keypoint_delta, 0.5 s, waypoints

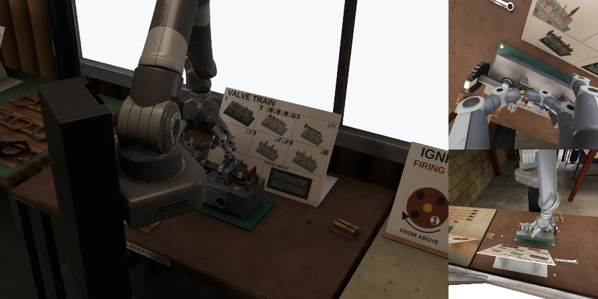R -71 916 1570, -1 100 1, 99 1 -15, 5, tips 0 -17 159, 30 94 176, 0 12 160, -30 95 176. Base. Camera 1078, 0 51 86, 100 0 0

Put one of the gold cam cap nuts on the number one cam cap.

R502502502490500484497502508t500497500i500501500m500503500r500500500 B500500499
